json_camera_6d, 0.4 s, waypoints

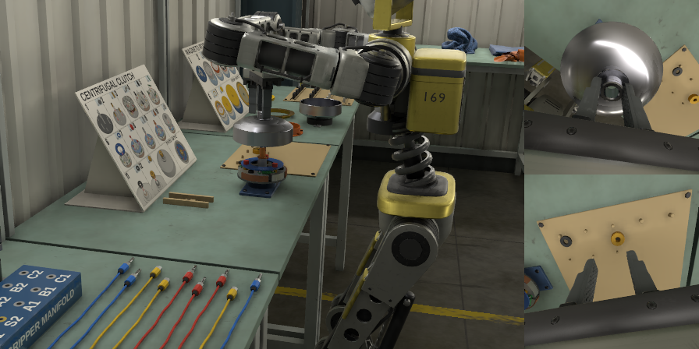R -22 -192 1963, -3 95 30, 18 -29 94, 40. L 4 -153 1675, -3 95 31, -30 -30 91, 28. Base. Camera 560, 3 -95 -31
{"right": {"position": [-0.022, -0.192, 1.963], "rotation": [-0.983, -0.081, 0.162, 0.179, -0.293, 0.939], "gripper": 0.040}, "left": {"position": [0.004, -0.153, 1.675], "rotation": [-0.955, 0.066, -0.291, -0.297, -0.301, 0.906], "gripper": 0.028}, "base": [0.000, 0.000, 0.000]}

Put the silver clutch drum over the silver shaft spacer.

{"right": {"position": [-0.022, -0.192, 1.963], "rotation": [-0.983, -0.082, 0.162, 0.179, -0.294, 0.939], "gripper": 0.040}, "left": {"position": [0.004, -0.118, 1.686], "rotation": [-0.954, 0.061, -0.292, -0.297, -0.302, 0.906], "gripper": 0.000}, "base": [0.000, 0.000, 0.000]}
